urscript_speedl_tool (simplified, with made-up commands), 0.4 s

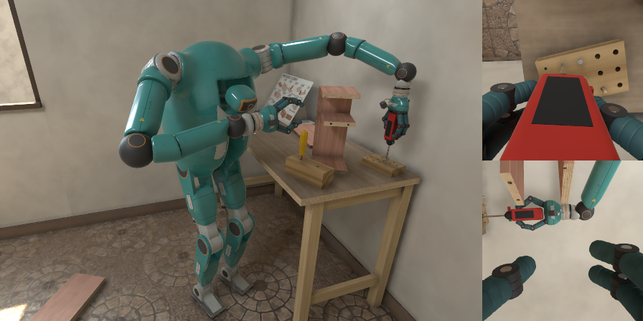R 194 263 983, 91 -8 42, -8 -100 -2, 44, tips 0 -31 146, 12 30 147, -12 29 147. L 613 382 1140, -1 100 -2, -23 1 97, 35, tips 0 26 144, 12 -26 146, -12 -26 146. Base. Camera 1325, 0 41 91, 100 -1 0

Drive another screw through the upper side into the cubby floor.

right: speedl(in_tool([0.000, 0.000, 0.000, 0.00, 0.00, 0.00]), a=5)
right: rq_move(166)
right: set_thumb([0.000, 0.000, 0.000])
right: set_index([0.000, 0.000, 0.000])
right: set_middle([0.000, 0.000, 0.000])
left: speedl(in_tool([0.033, -0.028, -0.146, 0.00, 0.00, 0.08]), a=5)
left: rq_move(215)
left: set_thumb([0.000, 0.000, 0.000])
left: set_index([0.000, 0.000, 0.000])
left: set_middle([0.000, 0.000, 0.000])
set_base([0.000, 0.000, 0.000])
